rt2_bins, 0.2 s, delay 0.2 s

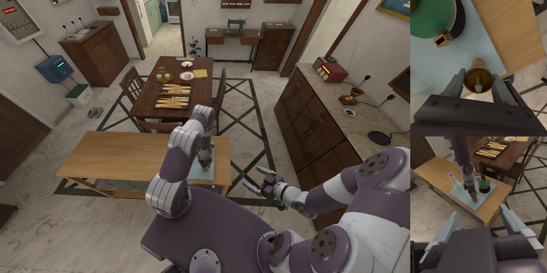R 309 -63 386, 34 75 -56, 92 -38 3, 94. L 383 221 102, 0 0 -100, -33 -94 0, 59. Base. Camera 9 33 1007, 53 26 -81, 44 -90 0

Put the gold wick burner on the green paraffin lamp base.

0 128 128 128 128 128 128 0 132 128 151 128 128 129 123 128 128 128
